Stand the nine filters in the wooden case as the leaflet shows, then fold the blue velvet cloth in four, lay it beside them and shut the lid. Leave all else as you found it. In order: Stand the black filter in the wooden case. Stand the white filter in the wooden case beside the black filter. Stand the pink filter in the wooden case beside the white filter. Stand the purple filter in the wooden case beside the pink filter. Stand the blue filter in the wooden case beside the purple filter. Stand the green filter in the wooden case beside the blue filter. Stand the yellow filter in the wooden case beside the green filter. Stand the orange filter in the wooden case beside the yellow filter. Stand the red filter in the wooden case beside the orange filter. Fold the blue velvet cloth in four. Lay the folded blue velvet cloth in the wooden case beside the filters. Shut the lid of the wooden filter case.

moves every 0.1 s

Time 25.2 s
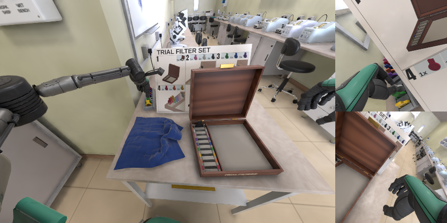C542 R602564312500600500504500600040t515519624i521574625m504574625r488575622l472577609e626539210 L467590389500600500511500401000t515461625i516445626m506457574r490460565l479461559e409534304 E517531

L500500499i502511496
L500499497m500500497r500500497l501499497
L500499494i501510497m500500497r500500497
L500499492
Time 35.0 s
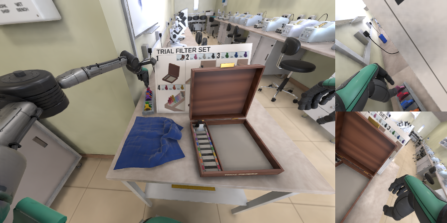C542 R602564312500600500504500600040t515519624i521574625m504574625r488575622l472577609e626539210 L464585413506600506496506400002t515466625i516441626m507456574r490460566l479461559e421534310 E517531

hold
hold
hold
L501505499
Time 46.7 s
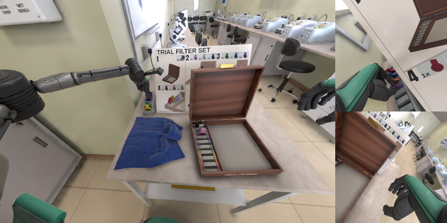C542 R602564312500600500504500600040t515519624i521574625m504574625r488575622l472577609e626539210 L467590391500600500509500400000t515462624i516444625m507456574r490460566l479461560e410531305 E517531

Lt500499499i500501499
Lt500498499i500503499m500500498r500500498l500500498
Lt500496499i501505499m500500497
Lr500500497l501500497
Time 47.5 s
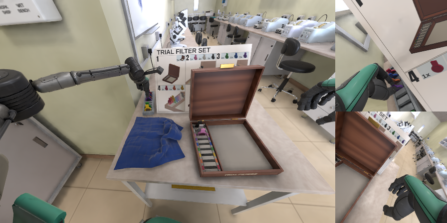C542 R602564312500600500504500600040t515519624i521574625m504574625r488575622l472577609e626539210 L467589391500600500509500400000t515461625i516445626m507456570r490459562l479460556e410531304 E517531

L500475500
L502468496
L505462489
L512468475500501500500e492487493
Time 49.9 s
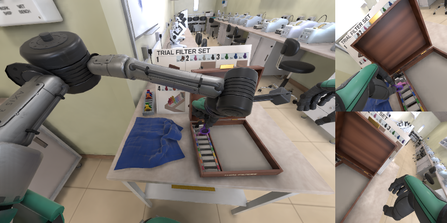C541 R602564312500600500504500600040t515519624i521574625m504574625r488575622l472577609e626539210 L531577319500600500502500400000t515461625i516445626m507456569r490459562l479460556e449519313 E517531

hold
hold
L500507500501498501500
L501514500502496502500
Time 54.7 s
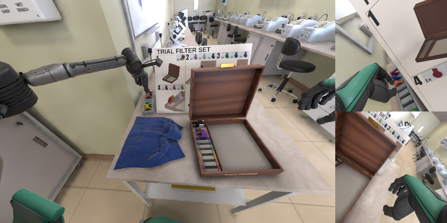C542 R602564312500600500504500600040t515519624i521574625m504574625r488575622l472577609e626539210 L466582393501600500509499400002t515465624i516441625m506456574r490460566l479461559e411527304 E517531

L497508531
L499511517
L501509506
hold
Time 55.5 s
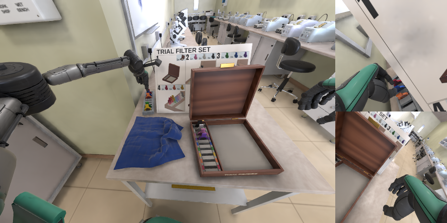C542 R602564312500600500504500600040t515519624i521574625m504574625r488575622l472577609e626539210 L465585402502600500509500400002t515465624i516441625m506456574r490460566l479461559e417529308 E517531

L500506500
L501511500
L501512500
L501509500
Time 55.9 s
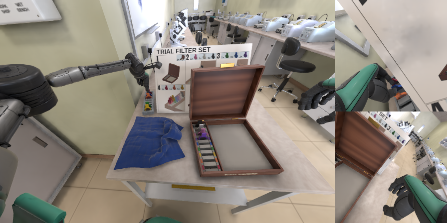C542 R602564312500600500504500600040t515519624i521574625m504574625r488575622l472577609e626539210 L465589402502600500509500400002t515465624i516441625m506456574r490460566l479461559e417531308 E517531

L500505500
hold
hold
hold
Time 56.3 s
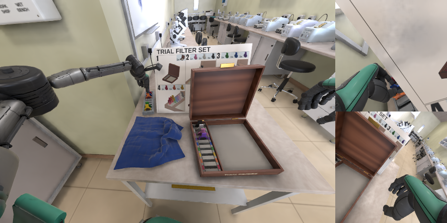C542 R602564312500600500504500600040t515519624i521574625m504574625r488575622l472577609e626539210 L465590402502600500509500400002t515465624i516441625m506456574r490460566l479461559e417531308 E517531

hold
hold
hold
Lt500497500i500503500
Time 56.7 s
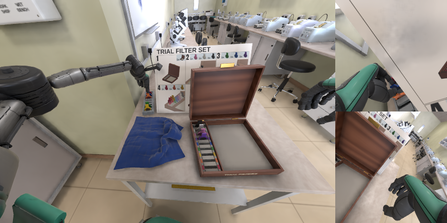C542 R602564312500600500504500600040t515519624i521574625m504574625r488575622l472577609e626539210 L465590402502600500509500400002t515465624i516441625m506456574r490460566l479461559e417531308 E517531

Lt500495500i501504500
Lt500495500i501504500
Lt500495500i501505500
Lt500499500i500501500
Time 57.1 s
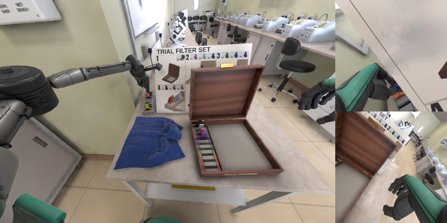C542 R602564312500600500504500600040t515519624i521574625m504574625r488575622l472577609e626539210 L466590402502600500509500400000t515461625i516444626m506456574r490460566l479461559e417531308 E517531

Lt500497499i500503499m500500498r500500499l500500499
Lm500500497r500500497l500500498
Lt500494498i500506498l500500497
L500498499i501505499m500500497r500500497
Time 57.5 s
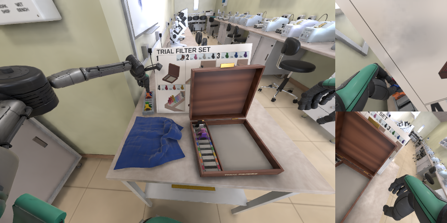C542 R602564312500600500504500600040t515519624i521574625m504574625r488575622l472577609e626539210 L465590402502600500509500400000t515461625i516444626m506456572r490460564l479461558e417531308 E517531

L500492499
L500484500r500499499l500499499
L500476500
L500471498
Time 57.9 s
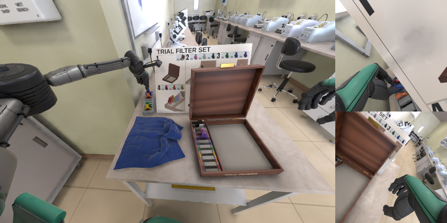C542 R602564312500600500504500600040t515519624i521574625m504574625r488575622l472577609e626539210 L465585402502600500509500400000t515461624i517445626m506456570r490459562l478460556e417529308 E517531

L502465490e494483495
L505465478500501500500
L510476462
L513491450
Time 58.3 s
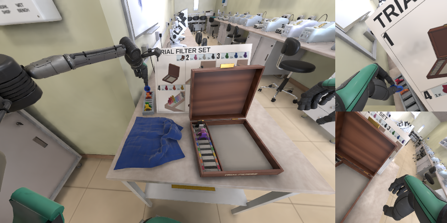C542 R602564312500600500504500600040t515519624i521574625m504574625r488575622l472577609e626539210 L467573394502600501508501400000t515461624i517444626m506456570r490459562l478460556e412524305 E517531

L519500444499501500500
L523500445
L529501447499502500500e494495495
L532501450
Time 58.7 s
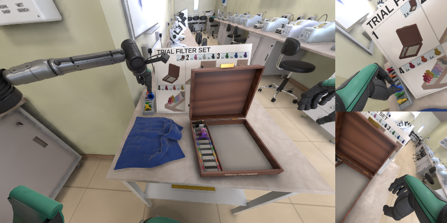C542 R602564312500600500504500600040t515519624i521574625m504574625r488575622l472577609e626539210 L476573372502600501507501400000t515461624i517444626m506456570r490459562l478460556e405523300 E517531

L536501452
L538501453499501500500
L540501455t501495499i500505498m500500499e518492510
L541501457499502500500e525490512
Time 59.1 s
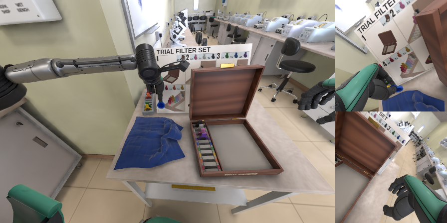C542 R602564312500600500504500600040t515519624i521574625m504574625r488575622l472577609e626539210 L491573353502600501506500400000t515461624i516445626m506456570r490459562l478460556e410521303 E517531

L542501458e530489513
L543501458
L543501459500501500500
L543502459
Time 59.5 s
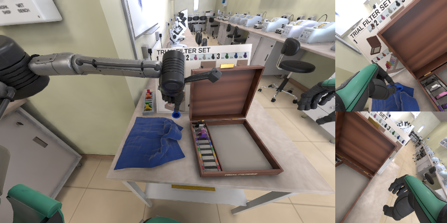C542 R602564312500600500504500600040t515519624i521574625m504574625r488575622l472577609e626539210 L508574337501600500504500400000t515461625i516445626m506456569r490459562l478460556e423518308 E517531

L542502459500501500500e544492510
L541503459e547492507
L537504462500501500500e544496505
L532504467e538499503
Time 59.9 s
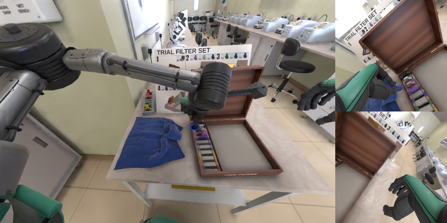C541 R602564312500600500504500600040t515519624i521574625m504574625r488575622l472577609e626539210 L524575321501600501503501400000t515461625i516445626m506456569r490459562l478460556e441515311 E517531

L523504475499501500500e529500501
L516501484
L508502492
hold
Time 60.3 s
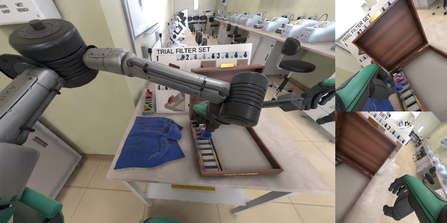C542 R602564312500600500504500600040t515519624i521574625m504574625r488575622l472577609e626539210 L531576313501600500502500400000t515461625i516445626m506456569r490459562l478460556e450515311 E517531

hold
L499499500500501499500
hold
L500501500500500500500
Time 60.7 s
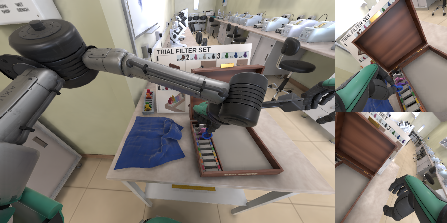C542 R602564312500600500504500600040t515519624i521574625m504574625r488575622l472577609e626539210 L531576313502600500502500400000t515461625i516445626m506456569r490459562l478460556e450515312 E517531

L500508500502497501500
L501515500503495501500
L501519500504494501500
L501520500503495501500
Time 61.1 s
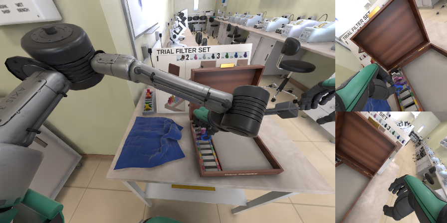C542 R602564312500600500504500600040t515519624i521574625m504574625r488575622l472577609e626539210 L532581314501600503507503400000t515461625i516445626m506456569r490459562l478460556e453517312 E517531

L500517500
L500513500
L500511500
L500511499e503502500
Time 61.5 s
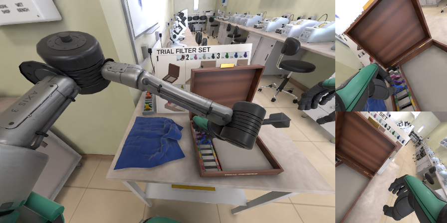C542 R602564312500600500504500600040t515519624i521574625m504574625r488575622l472577609e626539210 L532587314500600505510505401000t515461625i516445626m506456569r490459562l478460556e456520312 E517531

L500510499
L500509500t502495499
hold
hold
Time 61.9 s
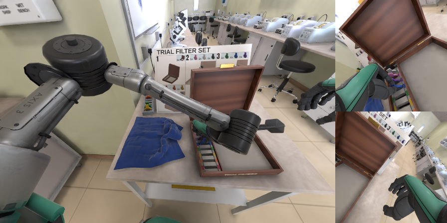C542 R602564312500600500504500600040t515519624i521574625m504574625r488575622l472577609e626539210 L532591314500600505509505401000t515461625i516445626m506456569r490459562l478460556e457521312 E517531

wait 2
Lt500498499i500502499
Lt500501500i500499500
hold
Lt500502500i500498500
Lt500502500i499498500
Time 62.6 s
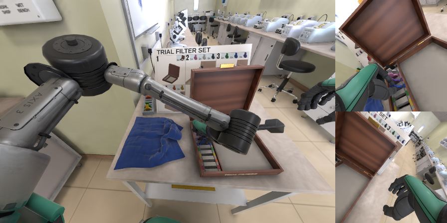C542 R602564312500600500504500600040t515519624i521574625m504574625r488575622l472577609e626539210 L532591314500600505509505401000t515462625i516443626m506456569r490459562l478460556e457521312 E517531

Lt500504500i499496500
Lt500504500m500500501r500500501l500500501
Li500499500m500500502r500500502l500500502
Lt500501499
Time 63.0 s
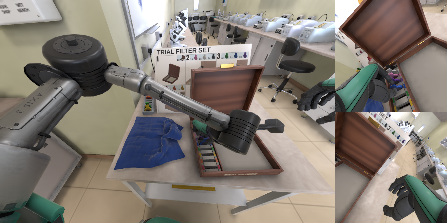C542 R602564312500600500504500600040t515519624i521574625m504574625r488575622l472577609e626539210 L532591314500600505509505401003t515466625i516441626m506456571r490459563l478460557e457521312 E517531

Lm500500502r500500502
L500494500m500500502r500500502l500500501
L500486500m500500502
L496479504m500500502r500501501
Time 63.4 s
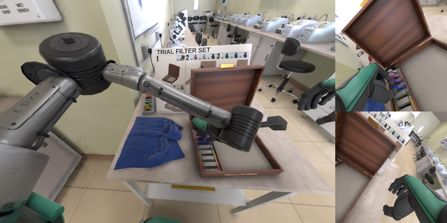C542 R602564312500600500504500600040t515519624i521574625m504574625r488575622l472577609e626539210 L532588314500600505509505401003t515466624i516441626m506456573r490459565l478460558e456520312 E517531

L489476510r500501501l501501501
L478481520
L467490531499500500500e457494499
L459497539e448497497
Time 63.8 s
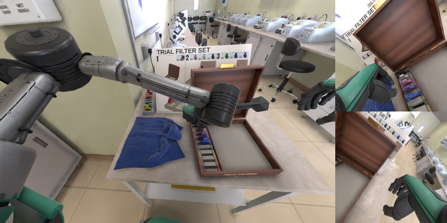C542 R602564312500600500504500600040t515519624i521574625m504574625r488575622l472577609e626539210 L522582323500600504509504401003t515466624i516441626m506456574r490460566l479461559e445517312 E517531

L456499542499500500500e448501494
L456500541e450506492
L456500541499500500500e452507489
L456501541e456507487
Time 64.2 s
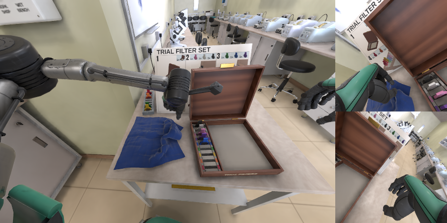C542 R602564312500600500504500600040t515519624i521574625m504574625r488575622l472577609e626539210 L505581340500600502509502400003t515466624i516441626m506456574r490460566l479461559e425519309 E517531

L456499542499500500500e460505485
L456500541
L456499541
L456501541500500501500
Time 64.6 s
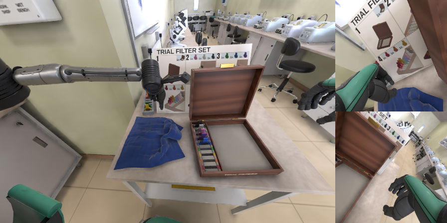C542 R602564312500600500504500600040t515519624i521574625m504574625r488575622l472577609e626539210 L487581356500600501509501400003t515466624i516441626m506456574r490460566l479461559e410521303 E517531

L456500541499500500500
L459501539499500500500e484505490
L463502535e487503491
L472506526
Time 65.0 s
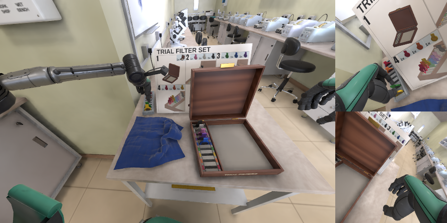C542 R602564312500600500504500600040t515519624i521574625m504574625r488575622l472577609e626539210 L471582371500600500509500400003t515466624i516441626m506456574r490460566l479461559e403524299 E517531

L483510516
L492512507
hold
hold
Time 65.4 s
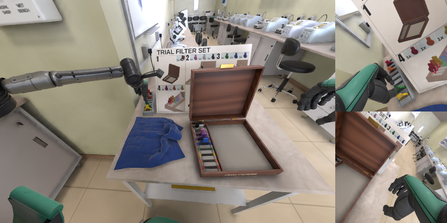C542 R602564312500600500504500600040t515519624i521574625m504574625r488575622l472577609e626539210 L468586374500600500509500400003t515466624i516441626m506456574r490460566l479461559e402526298 E517531

hold
hold
L500505499
L500511499
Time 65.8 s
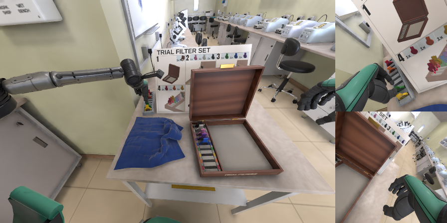C542 R602564312500600500504500600040t515519624i521574625m504574625r488575622l472577609e626539210 L468587374500600500509500400003t515466624i516441626m506456574r490460566l479461559e402526298 E517531

L499514499
L500510499
L500506499
hold
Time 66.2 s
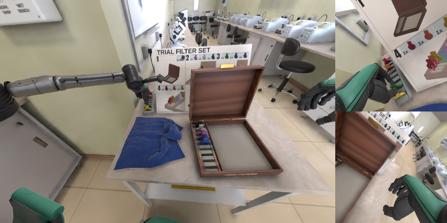C542 R602564312500600500504500600040t515519624i521574625m504574625r488575622l472577609e626539210 L468591374500600500509500400002t515465624i516441626m506456574r490460566l479461559e402528299 E517531

hold
Lt500500501
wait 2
Lt500501500
Lt500498500i500501500
Lt500494500i500505500
hold
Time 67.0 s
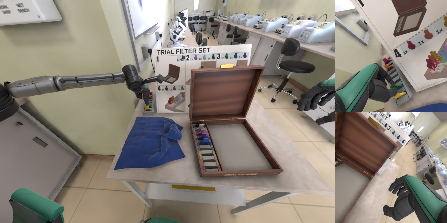C542 R602564312500600500504500600040t515519624i521574625m504574625r488575622l472577609e626539210 L468591374500600500509500400000t515463625i516442626m506456574r490460566l479461559e402528299 E517531

Lt500494500i501505500
Lt500497499
Lt501495498i501505498m500500499r500500498l500500499
Lm500500497r500500497l500500498
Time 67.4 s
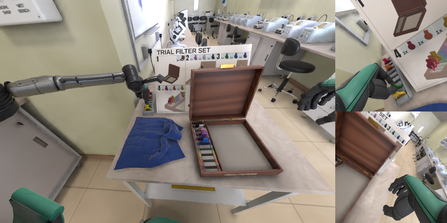C542 R602564312500600500504500600040t515519624i521574625m504574625r488575622l472577609e626539210 L468591374500600500509500400000t515461625i516444626m506456574r490460566l479461559e402528299 E517531

hold
Lm500500497r500499498l500500498
L500494500
L500487500
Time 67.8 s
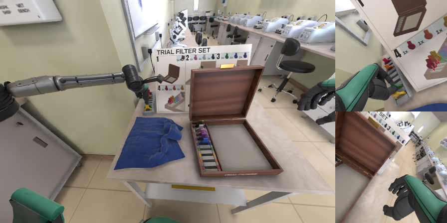C542 R602564312500600500504500600040t515519624i521574625m504574625r488575622l472577609e626539210 L468590374500600500509500400000t515461625i516444626m506456570r490459563l478461557e402528299 E517531

L500478500
L500472500e501489499
L506466495
L514463486
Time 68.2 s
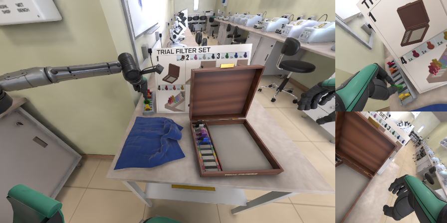C542 R602564312500600500504500600040t515519624i521574625m504574625r488575622l472577609e626539210 L468580373500600500509500400000t515461625i516444626m506456570r490459563l478461556e402524298 E517531

L526472474499501500500
L535486464t500496499m500500499r500500499l501499499
L540498458499502500500e514492507
L542501456e518488509
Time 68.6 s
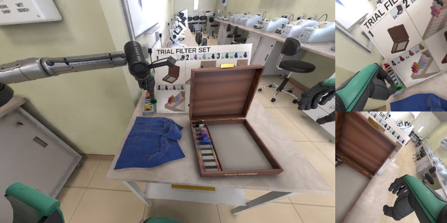C542 R602564312500600500504500600040t515519624i521574625m504574625r488575622l472577609e626539210 L481572360500600500508500400000t515461625i516445626m506456569r490459562l479460556e405520299 E517531

L542501456500501500500
L542500456500501500500
L542501457
L542501457499502500500e534489513
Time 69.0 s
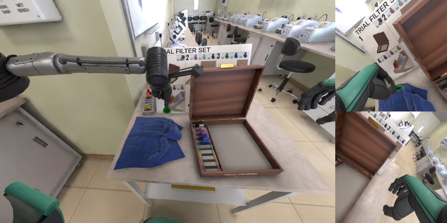C542 R602564312500600500504500600040t515519624i521574625m504574625r488575622l472577609e626539210 L498573343500600500506500400000t515461625i516445626m506456569r490459562l479460556e415517304 E517531

L542501457
L542500456
L542501456500501500500
L542502457500502500500e548491507
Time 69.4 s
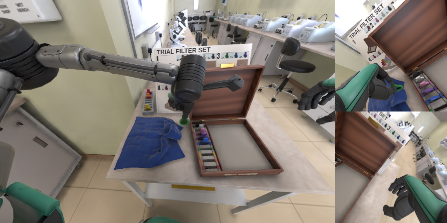C542 R602564312500600500504500600040t515519624i521574625m504574625r488575622l472577609e626539210 L515573326500600500504500400000t515461625i516445626m506456569r490459562l479460556e432513309 E517531

L539504460
L535504464
L528505471499501500500
L520504479
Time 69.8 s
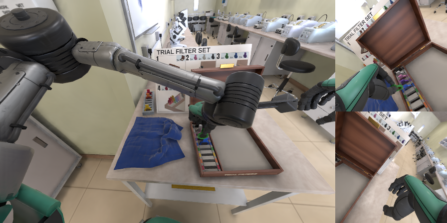C542 R602564312500600500504500600040t515519624i521574625m504574625r488575622l472577609e626539210 L529576311499600500503500400000t515461625i516445626m506456569r490459562l479460556e449511310 E517531

L511502488500501499500
hold
hold
hold
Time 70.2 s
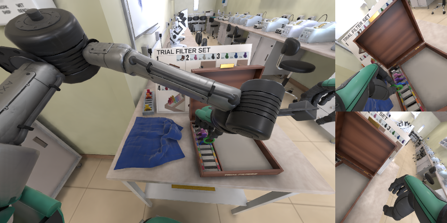C542 R602564312500600500504500600040t515519624i521574625m504574625r488575622l472577609e626539210 L532576308500600500502500400000t515461625i516445626m506456569r490459562l479460556e453512310 E517531

L500507500500499501500
L501514500500497502500
L501521499501497503500e514505500
L501521500501497502500
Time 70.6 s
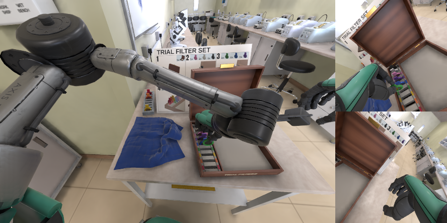C542 R602564312500600500504500600040t515519624i521574625m504574625r488575622l472577609e626539210 L532581308498600500505500400000t515461625i516445626m506456569r490459562l479460556e456513310 E517531

L500518500
L499514500
L499512499500500501500
L500511499
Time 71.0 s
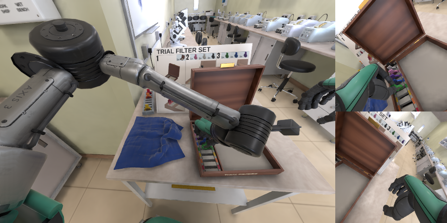C542 R602563312500600500504500600040t515519624i521574625m504574625r488575622l472577609e626539210 L532587308497600500506501400000t515461625i516445626m506456569r490459562l479460556e458516311 E517531

L500510500
L500509500
L500506500
hold
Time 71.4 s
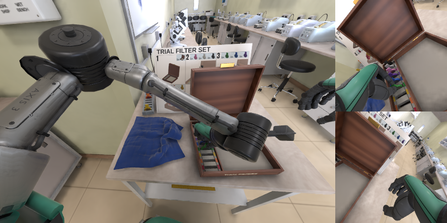C542 R602564312500600500504500600040t515519624i521574625m504574625r488575622l472577609e626539210 L532591308496600500506501400000t515461625i516445626m506456569r490459562l479460556e459518311 E517531

hold
Lt501497499i500503499
Lt500499500i500501500
Lt500501500i500499500
Lt500502500i500499500
Lt500502500i500498500
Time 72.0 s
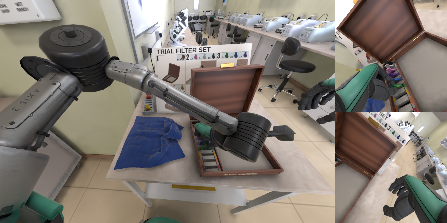C542 R602564312500600500504500600040t515519624i521574625m504574625r488575622l472577609e626539210 L532591308496600500506501400000t515462625i516443626m506456569r490459562l479460556e459518311 E517531

Lt500503500i500497500
Lt500503500i500497500
Lm500500502r500500502l500500502
Lm500501503
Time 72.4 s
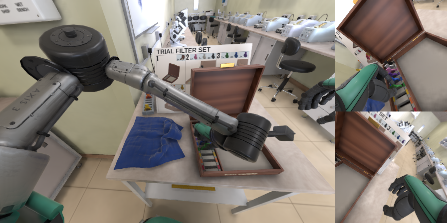C542 R602564312500600500504500600040t515519624i521574625m504574625r488575622l472577609e626539210 L532591308496600500506501400002t515465625i516441626m506456570r490459563l479460556e459518311 E517531

Lm500501504
L499498500m500500502r500500502l500500502
L499491500m500500502
L499483501r500500502
